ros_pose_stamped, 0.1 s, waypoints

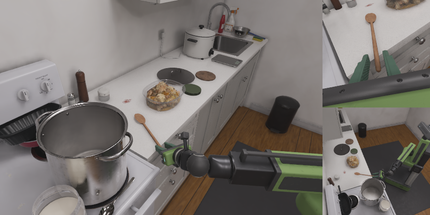R 401 670 938, 84 26 -48, 30 -95 0, 33. Camera -253 837 1602, 80 -19 -57, -18 -98 6
pose: {position: {x: 0.4015, y: 0.6695, z: 0.9382}, orientation: {x: -0.850, y: -0.130, z: -0.504, w: 0.078}}
gripper: {position: 0.0327}

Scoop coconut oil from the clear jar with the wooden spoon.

pose: {position: {x: 0.3993, y: 0.6683, z: 0.9336}, orientation: {x: -0.856, y: -0.129, z: -0.495, w: 0.079}}
